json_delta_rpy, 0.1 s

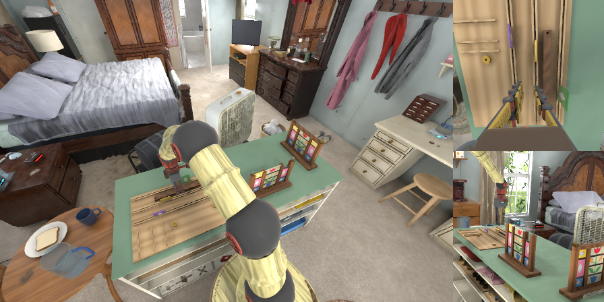R 646 -3 125, -1 0 -100, 97 -25 0, 24. Base. Camera 44 140 953, 56 -45 -69, -63 -78 0

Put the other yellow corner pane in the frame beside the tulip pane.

{"arm": {"position": {"x": 10.1, "y": 18.1, "z": -9.2}}}
